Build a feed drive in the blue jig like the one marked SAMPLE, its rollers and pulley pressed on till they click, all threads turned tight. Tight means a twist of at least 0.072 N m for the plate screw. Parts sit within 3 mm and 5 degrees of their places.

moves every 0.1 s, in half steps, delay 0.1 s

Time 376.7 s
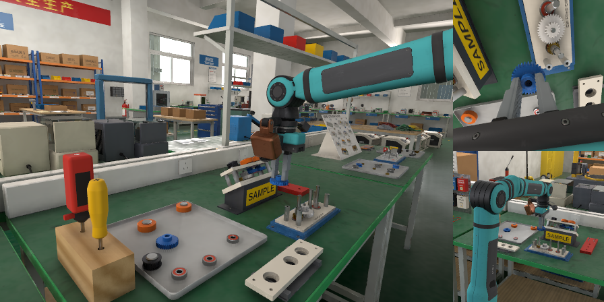C511 R544551430499600500574500433021

R606506525
R580510520
R548506511
R521502505
R508498500
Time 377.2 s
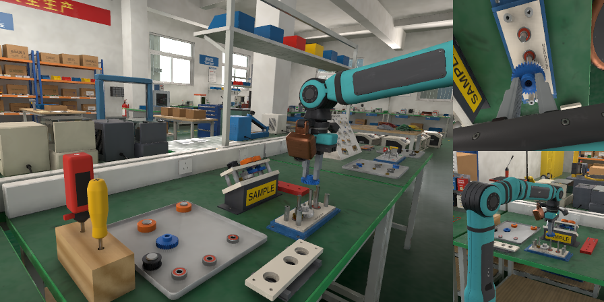C511 R563552435500600500574500433021

R503498497
hold
hold
R501504499500494500500
R501510499500488500500
R501518499500486500500
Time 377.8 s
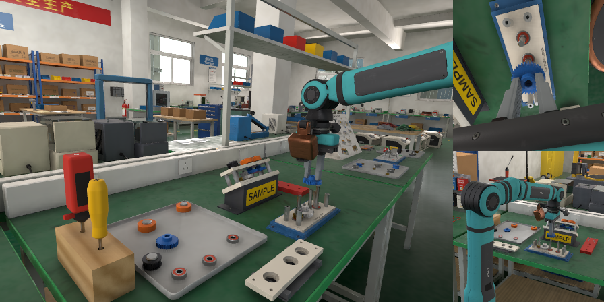C511 R564553436500600500576500434021

R502520496500488500500
R502520496
R500518497
R502518499
R502522499
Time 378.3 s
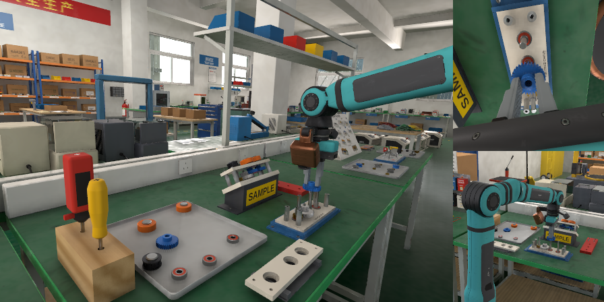C511 R564559435500600500580500440021

R502528499
R500534497
R500538497
R500538497
R502534499
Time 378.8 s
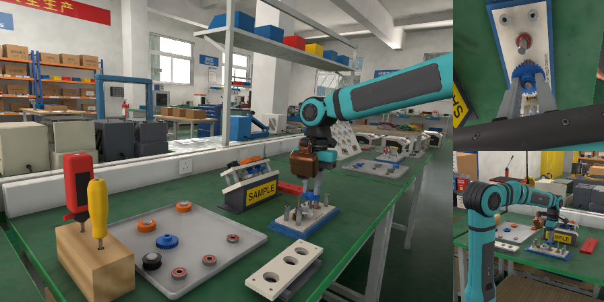C511 R564566435500600500580500440021

R502526499
hold
hold
R500498497
hold
hold
